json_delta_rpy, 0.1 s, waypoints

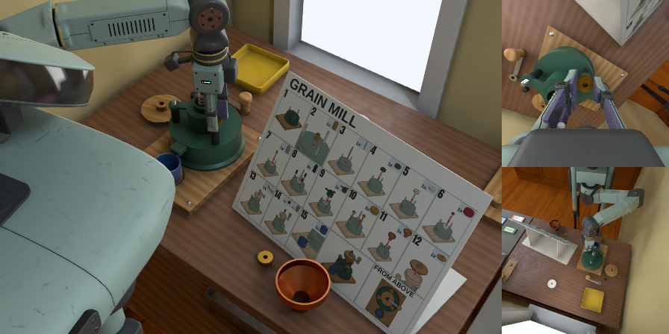R 640 20 148, 0 -1 -100, -96 -29 0, 26. Base. Camera -171 -456 1004, 61 30 -73, 43 -90 -1

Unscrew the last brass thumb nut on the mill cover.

{"arm": {"position": {"x": -0.1, "y": -0.1, "z": 0.0}, "rotation": {"roll": 0.0, "pitch": 0.0, "yaw": -6.0}, "grip": 0.14}, "base": {"forward": -0.1, "left": 0.3, "turn_left": 0.0}}
